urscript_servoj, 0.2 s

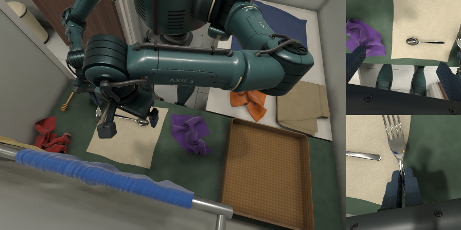R joints 20 44 -36 122 41 -84 19, 414 -183 851, 33 19 -92, 49 -87 0, 7. L joints 111 26 -92 88 109 -97 63, 472 93 1127, 0 0 -100, 0 -100 0, 110. Torso joints 413. Base. Camera 577 235 1530, -34 -11 -93, -41 91 5
servoj([0.3428, 0.7646, -0.6321, 2.1356, 0.7228, -1.4708, 0.3330]) # right
rq_move(240) # right
servoj([1.9343, 0.4562, -1.6111, 1.5356, 1.8938, -1.7012, 1.0940]) # left
rq_move(0) # left
set_torso([0.413])
set_base([0.000, 0.000, 0.0000])

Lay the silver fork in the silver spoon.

servoj([0.3909, 0.7479, -0.6637, 2.1205, 0.7767, -1.4720, 0.2251]) # right
rq_move(255) # right
